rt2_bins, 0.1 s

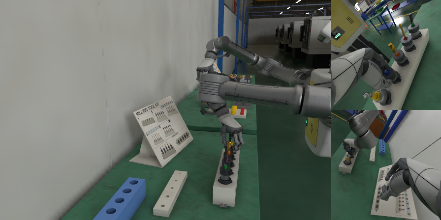R 586 -390 354, 0 0 -100, 40 92 0, 8, tips 17 34 123, 18 68 124, 7 47 80, -11 43 71. L 426 -90 129, 0 -1 -100, 84 -54 0, 34, tips 14 -25 134, 25 -78 135, 7 -74 134, -11 -45 61. Base. Camera 341 1155 627, 29 -92 -25, -96 -29 -2

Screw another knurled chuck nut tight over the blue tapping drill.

0 129 130 128 128 128 128 236 128 128 128 128 128 128 128 128 128 128 128 128 129 130 128 128 128 128 174 128 130 128 128 126 128 128 127 128 128 128 128 128 128 128
